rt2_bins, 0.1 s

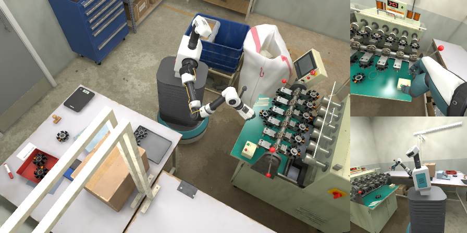R 521 -454 1097, 23 31 -92, 87 -48 5, 24, tips 15 20 124, 15 74 125, 6 44 74, -10 40 66, -22 39 59. Base. Camera 253 -1408 2469, -12 51 -85, 97 23 0

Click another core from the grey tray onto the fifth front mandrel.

0 118 117 133 127 130 137 189 128 128 128 128 128 128 128 128 128 128 128 128 128 128 128 128 128 128
